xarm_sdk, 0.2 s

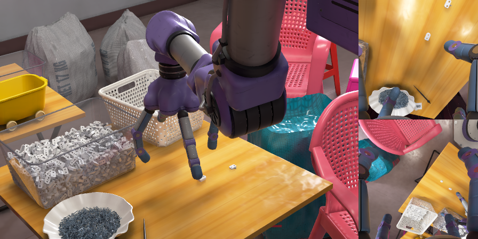R 663 -190 350, 0 0 -100, -12 99 0, 195, tips 0 -110 179, 109 0 179, 0 109 179, -109 0 179. L 598 175 109, -3 1 -100, -7 -100 -1, 135, tips 0 80 179, 144 0 160, 0 -75 179, -144 0 160. Camera -462 531 759, 84 -29 -46, -35 -94 -5
right.set_servo_cartesian([663.3, -190.5, 350.3, -179.9, 0.0, -173.1])
right.set_gripper_position(850)
right.move_thumb(0.0, -109.6, 178.9)
right.move_index(109.4, 0.0, 179.0)
right.move_middle(0.0, 109.4, 179.0)
right.move_ring(-109.4, 0.0, 179.0)
left.set_servo_cartesian([597.8, 174.8, 109.0, -179.5, 1.6, -4.1])
left.set_gripper_position(589)
left.move_thumb(0.0, 79.9, 179.4)
left.move_index(143.7, 0.0, 159.7)
left.move_middle(0.0, -75.2, 179.1)
left.move_ring(-143.7, 0.0, 159.7)

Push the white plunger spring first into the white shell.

right.set_servo_cartesian([663.4, -190.4, 350.3, -180.0, 0.0, -173.1])
left.set_servo_cartesian([607.6, 178.1, 64.0, -179.8, 0.5, -2.1])
left.set_gripper_position(607)
left.move_thumb(0.0, 79.6, 179.4)
left.move_index(146.7, 0.0, 156.7)
left.move_middle(0.0, -79.2, 179.0)
left.move_ring(-146.7, 0.0, 156.7)
